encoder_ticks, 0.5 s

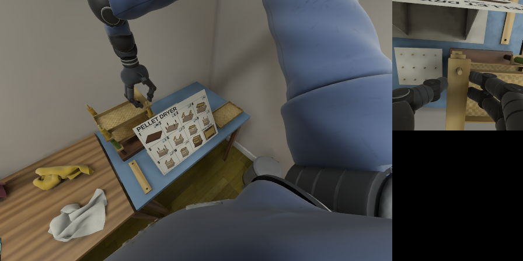R joints 118 17 -111 107 -68 22 68, 692 48 1054, 0 3 -100, -38 92 3, 30, tips 0 -26 176, 15 26 178, -15 26 178. Torso joints 674. Base. Camera 127 -28 1482, 57 -20 -80, -33 -94 0
3392,2237,788,3268,1270,2298,2818,30,0,-26,176,15,26,178,-15,26,178,674,0,0,2048

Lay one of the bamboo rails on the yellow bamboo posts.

3391,2237,787,3268,1270,2297,2817,36,0,-31,176,15,30,178,-15,30,178,674,0,0,2048
